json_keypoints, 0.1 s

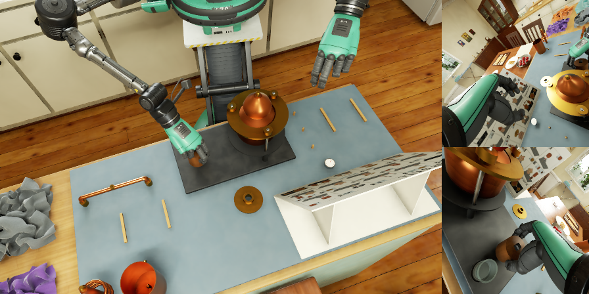R 487 -132 73, 0 0 -100, 74 68 0, 52, tips 14 12 124, 24 80 125, 6 79 125, -10 42 56, -22 42 50. L 480 202 342, 13 -6 -99, -87 47 -14, 37, tips 16 -20 124, 24 -73 126, 6 -73 125, -9 -40 66, -21 -39 59. Base. Camera 999 -45 929, -52 -1 -85, 9 99 -7
{"right": {"points": [486.8, -132.0, 192.7, 460.7, -156.2, 72.5, 513.7, -107.5, 72.8], "thumb": [14.1, 12.4, 124.4], "index": [23.9, 79.9, 125.4], "middle": [5.9, 78.8, 125.3], "ring": [-9.7, 41.8, 56.1], "little": [-21.8, 42.1, 50.5]}, "left": {"points": [464.4, 209.9, 460.9, 454.7, 215.9, 338.1, 504.7, 188.9, 346.2], "thumb": [15.6, -20.3, 124.1], "index": [24.3, -72.6, 125.5], "middle": [6.3, -72.9, 125.4], "ring": [-9.5, -40.4, 66.1], "little": [-21.3, -39.3, 59.1]}, "base": [0.0, 0.0, 0.000]}

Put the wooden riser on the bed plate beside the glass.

{"right": {"points": [486.7, -132.3, 192.0, 458.8, -158.1, 71.8, 515.3, -106.2, 72.1], "thumb": [14.1, 8.4, 124.4], "index": [23.9, 83.4, 125.5], "middle": [5.9, 82.4, 125.3], "ring": [-10.0, 42.3, 56.0], "little": [-21.3, 41.7, 50.6]}, "left": {"points": [464.5, 209.8, 461.0, 454.8, 215.7, 338.2, 504.7, 188.8, 346.3], "thumb": [15.3, -20.0, 124.1], "middle": [6.3, -72.9, 125.6], "ring": [-9.5, -40.5, 66.3], "little": [-20.7, -39.4, 58.9]}, "base": [0.1, -0.1, -0.001]}
